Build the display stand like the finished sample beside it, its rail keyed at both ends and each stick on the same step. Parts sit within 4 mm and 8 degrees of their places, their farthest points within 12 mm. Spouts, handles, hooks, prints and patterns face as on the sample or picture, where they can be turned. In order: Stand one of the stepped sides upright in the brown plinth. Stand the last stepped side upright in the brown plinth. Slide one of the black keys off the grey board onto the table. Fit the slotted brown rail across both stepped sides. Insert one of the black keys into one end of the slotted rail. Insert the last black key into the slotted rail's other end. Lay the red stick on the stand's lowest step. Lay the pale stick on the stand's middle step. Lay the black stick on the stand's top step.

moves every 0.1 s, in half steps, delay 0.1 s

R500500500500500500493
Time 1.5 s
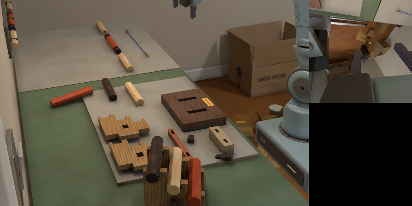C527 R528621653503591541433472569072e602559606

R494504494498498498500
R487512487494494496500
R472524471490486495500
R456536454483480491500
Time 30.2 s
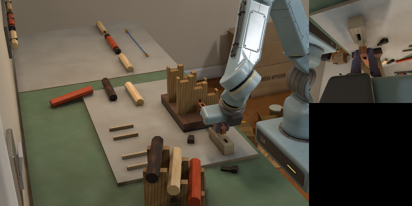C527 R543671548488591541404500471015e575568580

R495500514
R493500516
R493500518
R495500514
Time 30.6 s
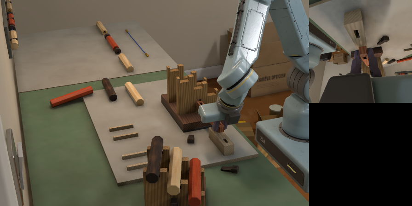C527 R541671551488591541404500472015e575568582

R499502510
R498502506
hold
R500500500
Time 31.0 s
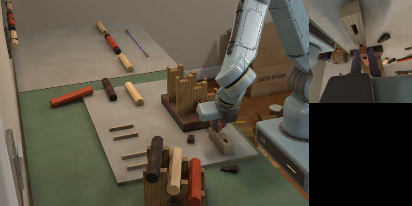C527 R541671553488590541404500472015e576567582

hold
hold
R498498504
R497498514
R490498533
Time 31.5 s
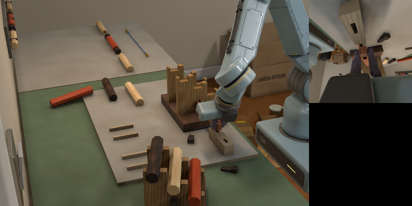C527 R540671554488591541404500472015e576567583

R485498551
R481498563
R479498565
R481500561
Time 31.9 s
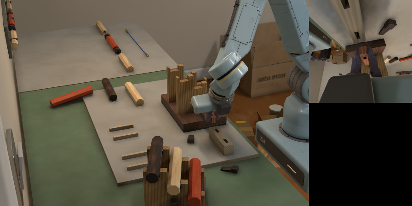C527 R537670565488591541404500472015e579565587

R485500551
R486500547
R487498549
R486498547
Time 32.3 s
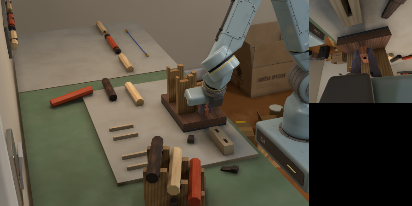C527 R534670577488591540404500472015e581564592

R488500541
R491500526
R495500516
hold
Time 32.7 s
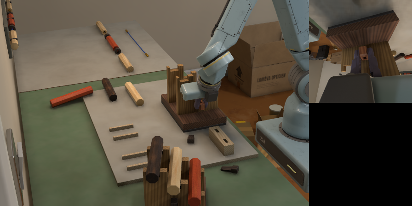C527 R531670584488591540404500472015e582563594

hold
hold
R500500500500500500514
hold
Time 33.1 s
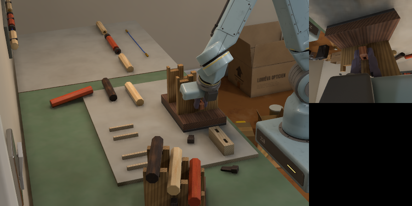C527 R531670585488591541404500472015e582563595

hold
hold
R502496498
R508488498
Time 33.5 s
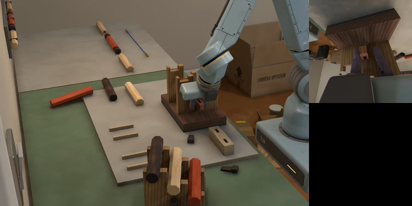C527 R531670585488591541404500472029e582563595

R515480485502496502500
R518476467502490504500
R521476441504480508504
R528482418507468514500
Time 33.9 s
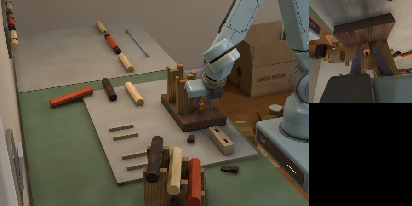C527 R534666580484590541406498467029e587562594

R535494400511460517500
R538506394515456519500
R538518392517456519500e465518446
R540526390519456519500e450528429
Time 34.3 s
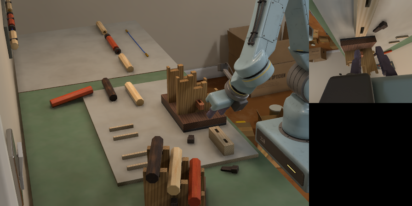C527 R542665558460582541421491439033e590562586

R538534394521458519500e447540407
R538542394523458521500
R537546402523462521500
R533544412521468517500
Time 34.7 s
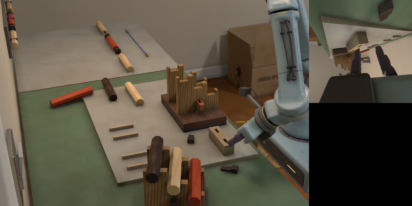C527 R550673535436568536446493416033e579570566

R526536431519476513500
R518526453513484509500
R509514476506490506500
R503506490
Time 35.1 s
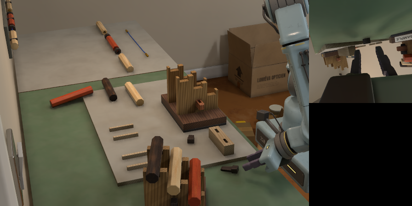C527 R555680522425557532460499408033e578581546

hold
hold
R494502502500500500500
R488506507
R480512509502500502500
